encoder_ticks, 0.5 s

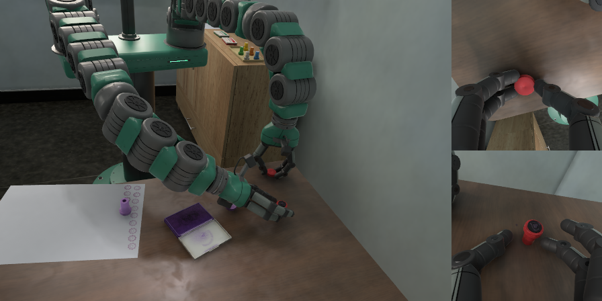R joints 13 33 -8 2 67 19 -21, 947 36 23, 39 81 -43, 91 -28 30, 47, tips 0 -27 146, 12 51 147, -12 25 144. L joints -22 28 10 0 -2 31 61, 834 112 17, 0 0 -100, -52 -85 0, 17, tips 0 17 144, 12 -17 146, -12 -18 146. Camera 1297 -373 519, -67 48 -57, 51 85 12
2194,2420,1955,2069,2808,2264,1806,47,0,-27,146,12,51,147,-12,25,144,1801,2370,2158,2052,2028,2402,2738,17,0,17,144,12,-17,146,-12,-18,146

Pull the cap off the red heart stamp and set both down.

2296,2379,1907,2110,2875,2263,1748,48,0,-28,146,12,51,147,-12,25,146,1801,2370,2158,2052,2028,2402,2738,35,0,29,145,12,-29,147,-12,-29,147
